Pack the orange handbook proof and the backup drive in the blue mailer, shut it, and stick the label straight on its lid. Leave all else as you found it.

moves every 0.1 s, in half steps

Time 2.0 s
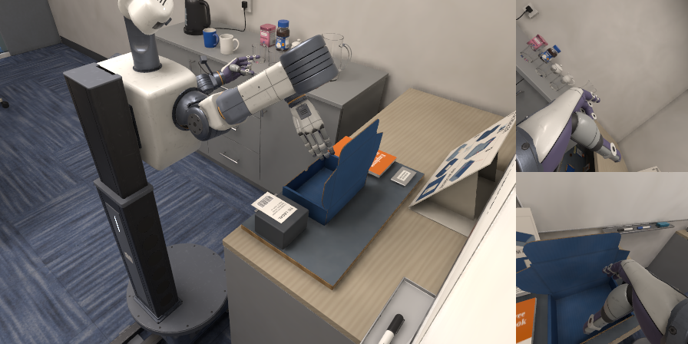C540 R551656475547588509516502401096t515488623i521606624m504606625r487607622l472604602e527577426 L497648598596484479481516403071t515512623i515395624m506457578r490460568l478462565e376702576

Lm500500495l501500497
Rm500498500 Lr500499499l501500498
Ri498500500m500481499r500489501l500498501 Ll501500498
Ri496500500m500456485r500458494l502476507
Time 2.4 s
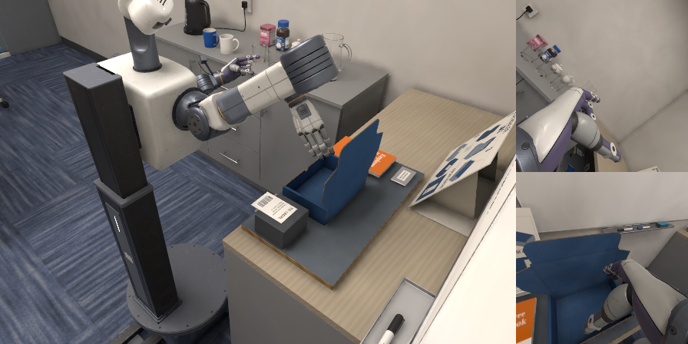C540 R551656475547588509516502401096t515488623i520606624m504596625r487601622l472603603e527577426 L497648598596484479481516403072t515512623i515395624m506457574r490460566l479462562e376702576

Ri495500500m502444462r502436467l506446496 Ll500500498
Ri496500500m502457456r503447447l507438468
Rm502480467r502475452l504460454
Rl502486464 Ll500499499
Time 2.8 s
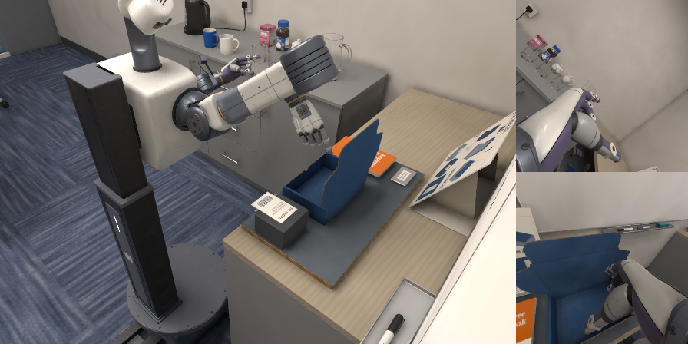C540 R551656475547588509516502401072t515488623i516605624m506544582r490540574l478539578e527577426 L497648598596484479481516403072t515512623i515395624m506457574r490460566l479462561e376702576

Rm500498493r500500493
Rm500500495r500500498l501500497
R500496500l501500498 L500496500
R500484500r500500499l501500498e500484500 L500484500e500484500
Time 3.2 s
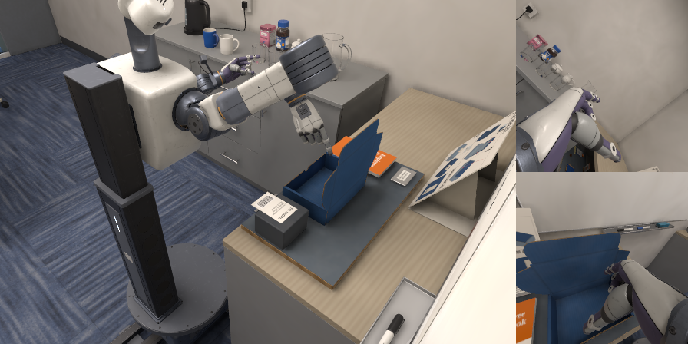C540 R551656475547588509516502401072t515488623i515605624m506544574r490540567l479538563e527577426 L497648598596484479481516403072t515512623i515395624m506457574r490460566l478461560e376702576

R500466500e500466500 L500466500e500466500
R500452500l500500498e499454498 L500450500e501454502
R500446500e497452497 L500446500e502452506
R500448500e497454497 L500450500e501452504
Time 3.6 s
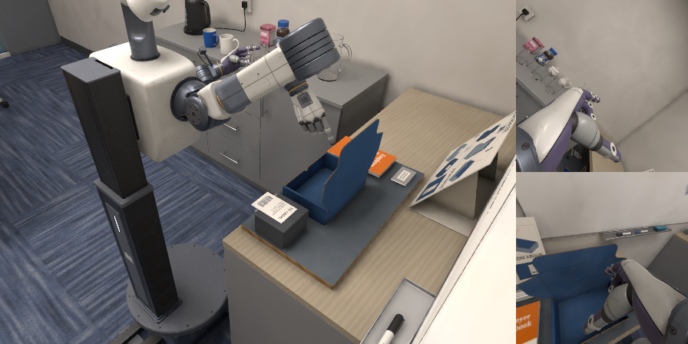C540 R551646475547588509516502401072t515488623i515605624m506544574r490540566l479538561e526569425 L497637598596484479481516403072t515512623i515395624m506457574r490460566l478461560e376694577

R500452500l500501499e497454499 L500454500e501454502
R500458500e500456500 L500458500e500456500
R500458500e500456500 L500456500e500458500
R500458500e501458502 L500458500e499458498
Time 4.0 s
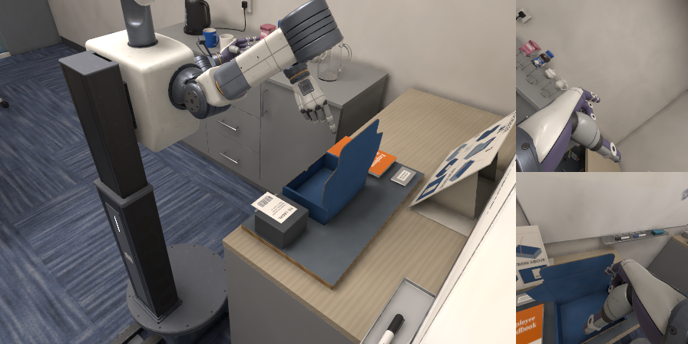C540 R551636475547588509516502401072t515488623i515605624m506544574r490540566l478539560e526559425 L497628598596484479481516403072t515512623i515395624m506457574r490460566l478461560e376684578

R500462500e503458503 L500464500e498460494
R500476500e508466506 L500476500e494466489
hold
hold
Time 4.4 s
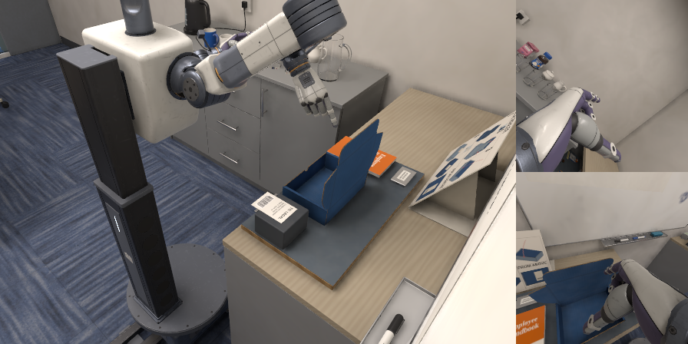C540 R551632475547588509516502401072t515488623i515605624m506544574r490540566l478539560e527553426 L497624598596484479481516403072t515512623i515395624m506457574r490460566l478461560e376678576

hold
hold
hold
R499492509497500503500 L475498487500498500500
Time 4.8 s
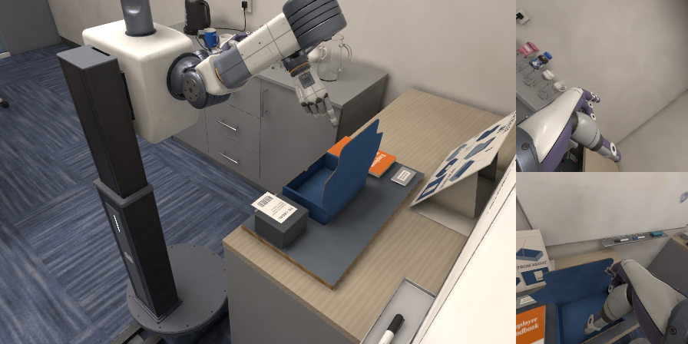C540 R551632476547588509516502401072t515488623i515605624m506544574r490540566l478539560e527553426 L496624598596484479481516403072t515512623i515395624m506457574r490460566l478461560e376678576

R499486517496502506500 L450498476501496502500
R496482520494502506500 L436500471501494502500
R494482521496502506500 L439500474503494501500
L463500483
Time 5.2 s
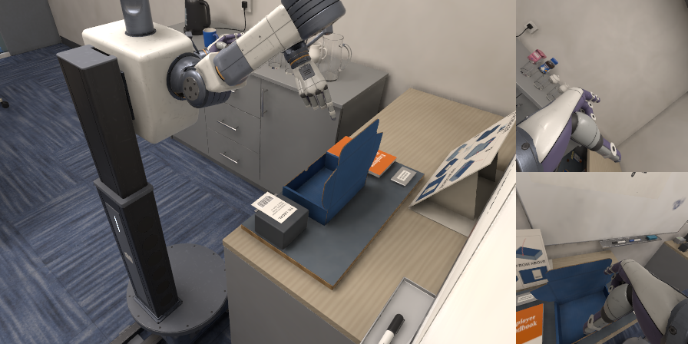C540 R550629479543590505515499401072t515488623i515605624m506544574r490540566l478539560e527550431 L484624593597485482485517403072t515512623i515395624m506457574r490460566l478461560e366679570

L487498494
hold
R503500501
hold
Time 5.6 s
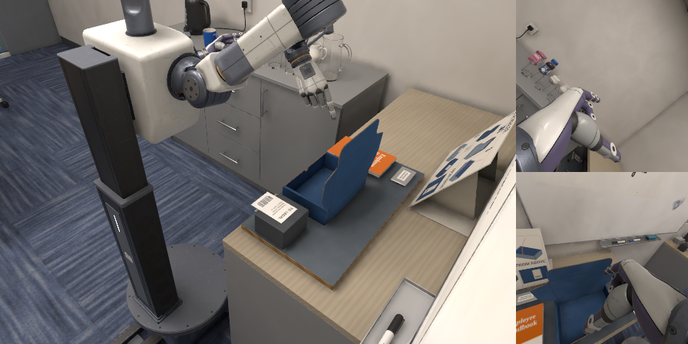C540 R550629480543590505515499401072t515488623i515605624m506544574r490540566l478539560e527549432 L484624592597485482485517403072t515512623i515395624m506457574r490460566l478461560e364680569

B500500499
R500500500498500501500 B500500494
B500500487
B500500480
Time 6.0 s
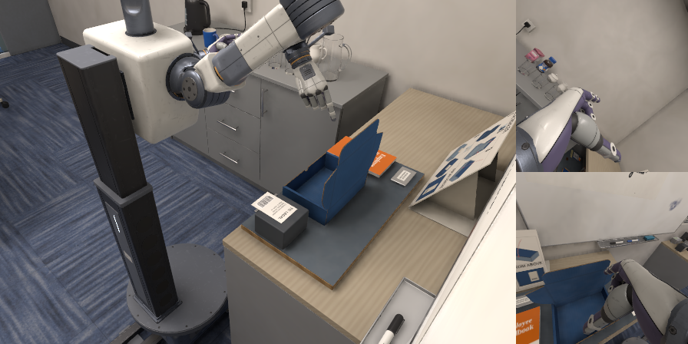C540 R550629476543590503512498401072t515488623i515605624m506544574r490540566l478539560e526549430 L487624591597485480482517403072t515512623i515395624m506457574r490460566l478461560e366680570

B500500474
L499500498 B500500467
B500500461
B500500455
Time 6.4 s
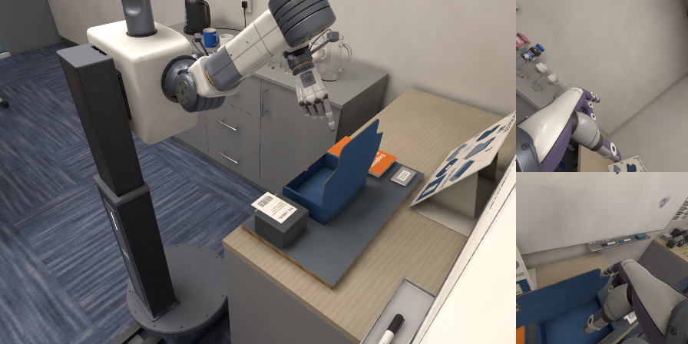C540 R549629462543590499502498400072t515488623i515605624m506544574r490540566l478539560e520549420 L498624582594485470472517405072t515512623i515395624m506457574r490460566l478461560e375680574

B500500450
B501500445
B501500439
B500500434
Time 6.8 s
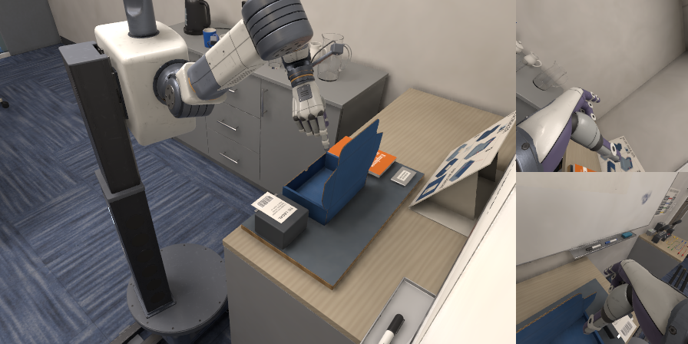C540 R543629439542590492484498401072t515488623i515605624m506544574r490540566l478539560e508549403 L514624567588485454456517412072t515512623i515395624m506457574r490460566l478461560e390680580

B500500431
B500500426
B500500424
B501500421
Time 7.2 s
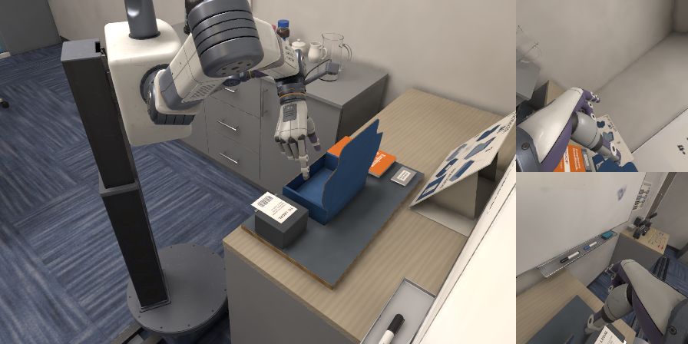C540 R530629411540590482463498407072t515488623i515605624m506544574r490540566l478539560e489549384 L530624542575485436438517424072t515512623i515395624m506457574r490460566l478461560e412680583

B501501419
B500501417
B500500416
B501500415
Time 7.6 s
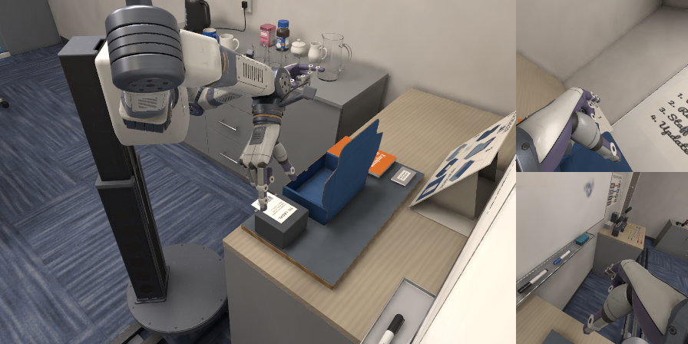C540 R509629385534590473441498419072t515488623i515605624m506544574r490540566l478539560e462549370 L541624512557485419421517442072t515512623i515395624m506457574r490460566l478461560e437680580

B501500414
B500500415
B500501417
B500501419
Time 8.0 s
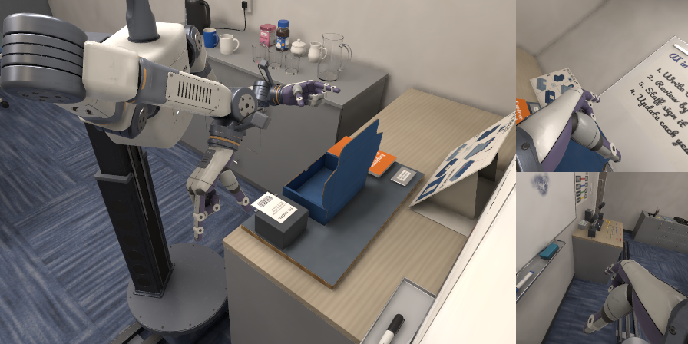C540 R481629365526590466422498437072t515488623i515605624m506544574r490540566l478539560e432549361 L544624479534485407409517464072t515512623i515395624m506457574r490460566l478461560e461680572

B500500420
B500500423
B500500426
B501500431
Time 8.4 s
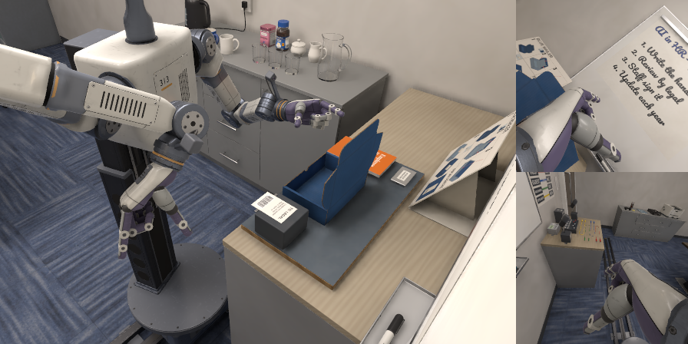C540 R455629354518590461411498454072t515488623i515605624m506544574r490540566l478539560e403549361 L541624453515485402403517483072t515512623i515395624m506457574r490460566l478461560e480680559

B500500435
B499501439
B500501443
B501500449
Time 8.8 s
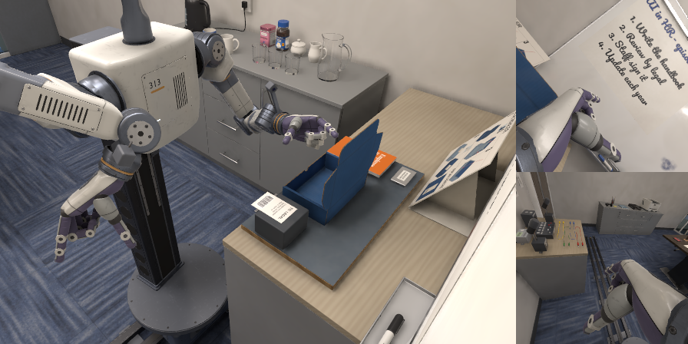C540 R430629349511590458404498471072t515488623i515605624m506544574r490540566l478539560e380549366 L533624430496485401402517501072t515512623i515395624m506457574r490460566l478461560e493680545

B500500454
B500500460
B500500467
B500500474
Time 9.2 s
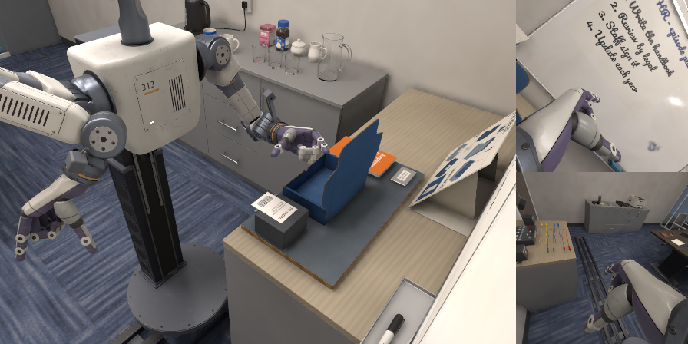C540 R414629348505590457401498484072t515488623i515605624m506544574r490540566l478539560e366549371 L525624416484485402402517513072t515512623i515395624m506457574r490460566l478461560e500680535

B500500480
B500500486
B500500493
hold
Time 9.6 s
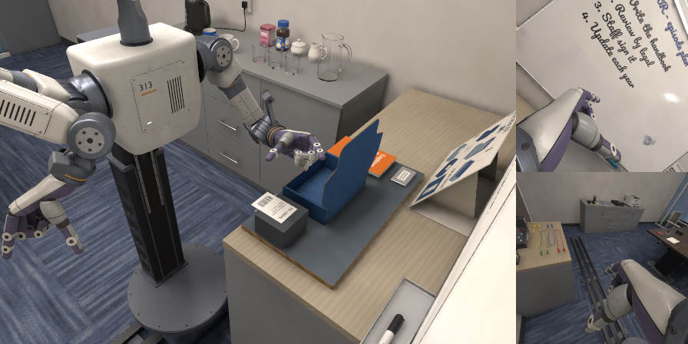C540 R408629348503590457401498488072t515488623i515605624m506544574r490540566l478539560e361549373 L522624411479485403403517518072t515512623i515395624m506457574r490460566l478461560e503680531

hold
hold
hold
hold
hold
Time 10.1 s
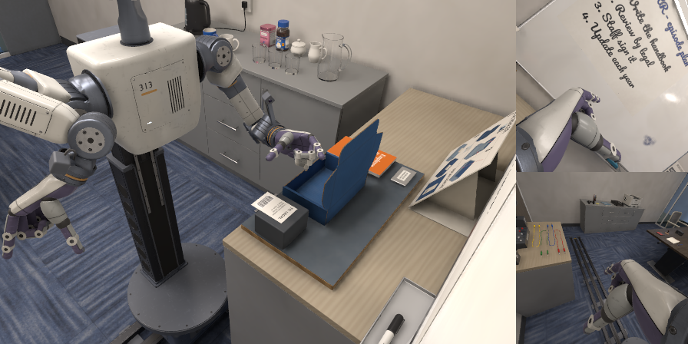C540 R408629348503590457401498488072t515488623i515605624m506544574r490540566l478539560e361549373 L522624411480485403403517518072t515512623i515395624m506457574r490460566l478461560e503680531

R510508497506520492500t500506502i500488502 L497504541491510505500t500494502i500512502
R519514494511542482500t500512501i500483501 L495508582480518511500t500488501i500517501
R525518492514552479500i500485501 L499510606475520514500i500515501
R523516494514554479500t500511500i500489500 L503510606476516516500t500489500i500511500
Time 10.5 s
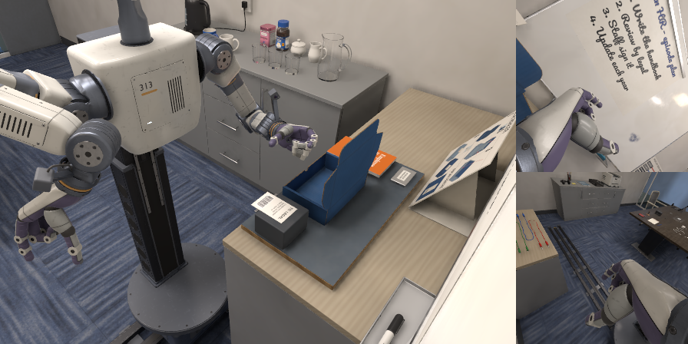C540 R411632347503593463402509516052t515499624i515589625m506544574r490540566l478539560e364551370 L522625428471471409404513527052t515501624i515411625m506457574r490460566l478461560e495678546

R523518493515554480500t500510500i500487500 L509514606476510518500t500490500i500513500
R523518493515554480500t500513500 L516516606475504519500t500487500i500512500
R525516494517554480500t500512500i500496500 L527520609475498521500t500488500i500511500
R526514496517554480500t500510500i500497500 L535524608478492524500t500489500i500506500
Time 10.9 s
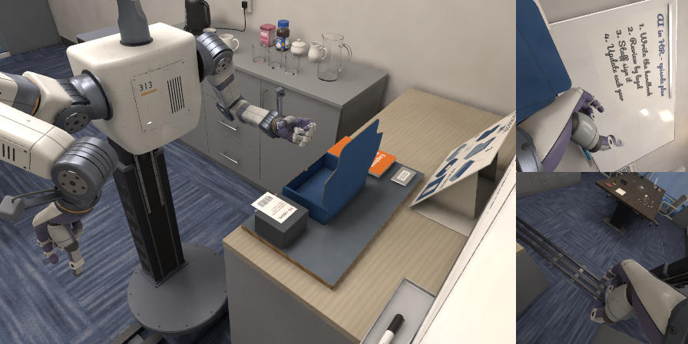C540 R416635346503596471415518550035t515511624i515578625m506544574r490540566l478539560e366554366 L525627447473456415404505528034t515489625i515424625m506457574r490460566l478461560e475674562

R526514496519556481500t500507500i500490499m500500499r500500499l500500499 L544528610480486528500t500490500i500505500e393484527
R525514498519556481500t500501500i500498500m501500500 L553532611481480532500t500491500i500505500e394488511
R527514498519556481500t500505499i500493499 L559538609484474535500t500499499i500505499r500500499
R527514500522558482500t500501500i500504500m500500501l501500500 L562544606490468539500t501486497i502519496m500500498r500500498l501500498
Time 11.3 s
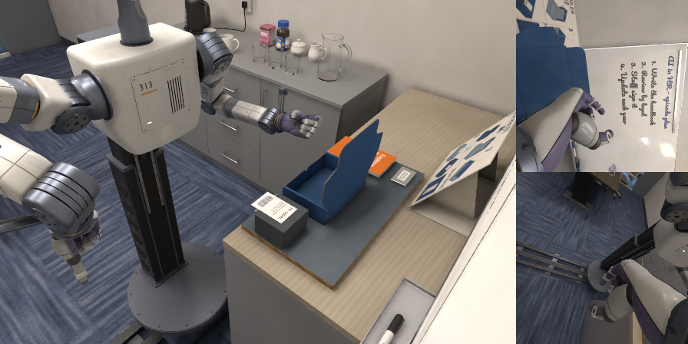C540 R421638346506598482444518581027t515517624i515573625m507544574r490540565l478539559e365559363 L536633470494442419402487516021t515479624i516430625m506457574r490459566l478461560e455670567

R530512501522558482500r500500501 L566550605493464544500t500497499i500504499m501500500r500500499l501500500
R530512503524560484500t500499500 L568556604495460550500t501484497i501513497m500500498r500500498l500500498
R529510505526560483500 L566560600498460553500t499503501i498491502m500500502r500500501l500500501
R530510507526560483500 L561564596502462558500
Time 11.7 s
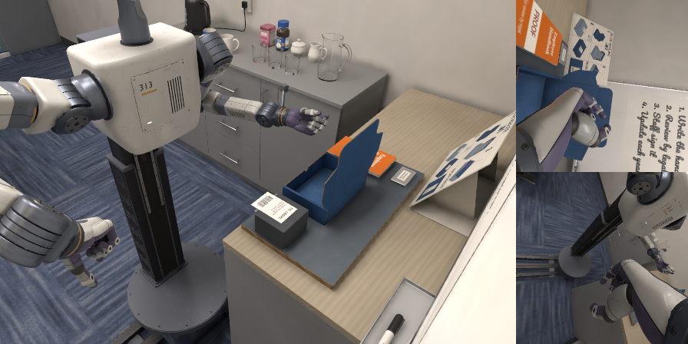C540 R429640348514599497491505599027t515518624i516576625m506543574r490540566l479539559e362566361 L552645494539447425413452489008t516470623i516438624m506457573r490460565l478461559e441668566

R532508508529560484500 L556568593503464562500t499507502m500500502e474500485
R533508512529560486500 L548570589503468562500
R536508514531560486500e457552497 L540572584504472564500
R537506515534560487500 L533572582504474564500i500499500e520508502
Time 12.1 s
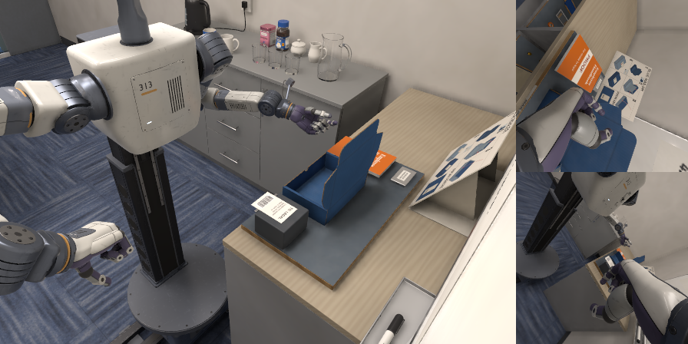C540 R436642350525596509532482593027t515518624i516576625m506543574r490540566l479539559e354574360 L563660512572474436446421471016t515475624i515432625m506457575r490460566l479461560e439666566

R537504517536560486500 L526570580503478562500e526520489
R537504517536558488500 L520568575503484560500e534528481
R540504520538558488500 L515568571500488559500e543526484
R543502522539558489500 L510568568500490557500e549508509
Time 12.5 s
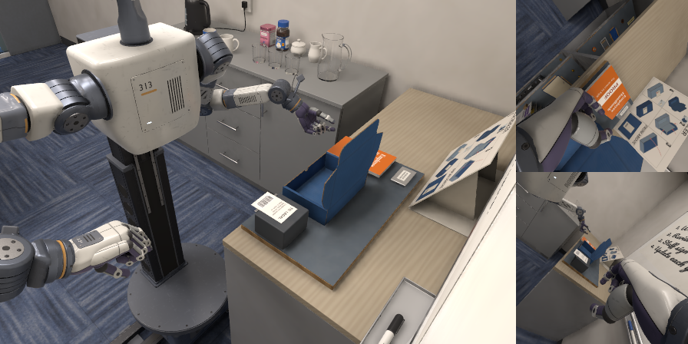C540 R445643355539590521564457564027t515518624i516576625m506543574r490540566l479539559e345585361 L567676528583508444486407467017t515475624i515431625m506457575r490460566l479461560e446671564

R543502524541556489500 L505566566499492555500
R547502527541554491500 L501566567497494556500
R547504529543552490500 L498566566495496554500
R549504528544552492500 L496562560495498550500
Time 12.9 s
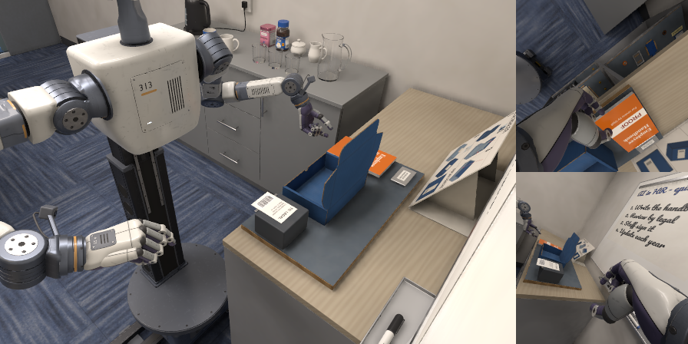C540 R455643360554579529577440520027t515518624i516576625m506543574r490540566l479539559e337598364 L567690542576537446523408469017t515475624i515431625m506457575r490460566l479461560e456667571

R553504527544552492500 L496538539497500530500
R552508525542550495500 L499514515500500513500
R552510525543550496500
R554510524545548496500 L499498498500500500500
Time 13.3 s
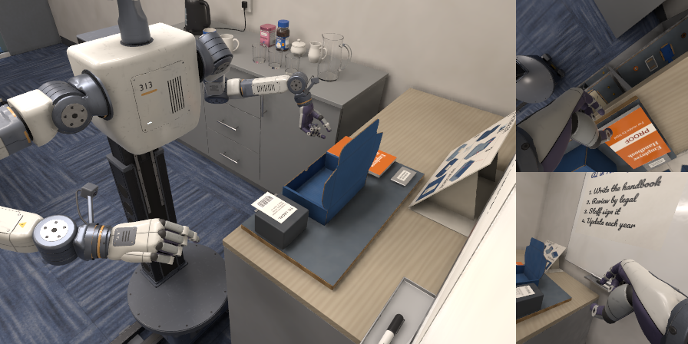C540 R466644366567567530574438473027t515518624i516576625m506543574r490540566l479539559e336609365 L566694545572544446532410470017t515475624i515431625m506457575r490460566l479461560e460664575

R558508523544548494500 L499500498
R560510523543546496500
R560514523542544499500
R562516522542544501500
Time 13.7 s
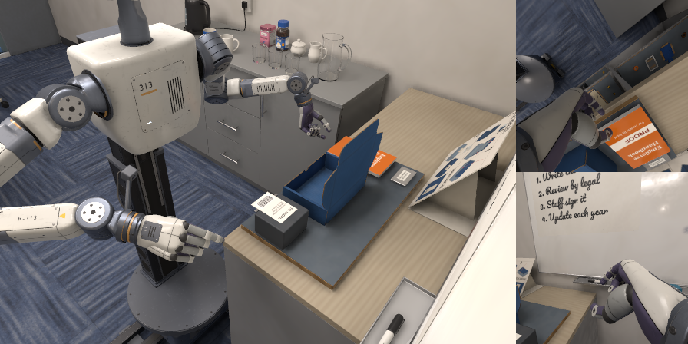C540 R479646371578556526557452434027t515518624i516576625m506543574r490540566l479539559e344629363 L566694545572544446532410470017t515475624i515431625m506457575r490460566l479461560e460664574

R561520518543544503500
R562522516542542505500
R563524513540542508500
R565526512540542508500
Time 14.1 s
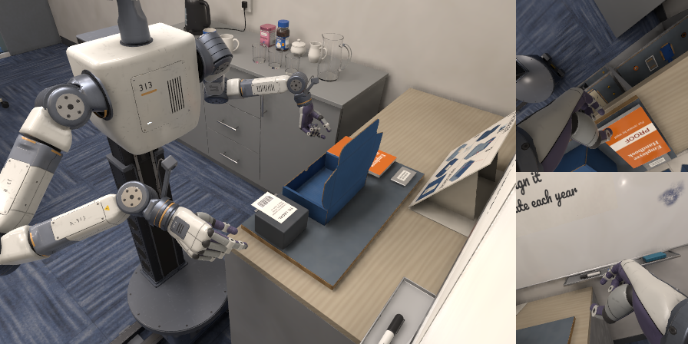C540 R492650374583553519535477409027t515518624i516576625m506543574r490540566l479539559e363653366 L566694545572544446532410470017t515475624i515431625m506457575r490460566l479461560e460664574

R566528510540542508500e632586537
R562528509539538508500
R540516506525524506500
R515508501
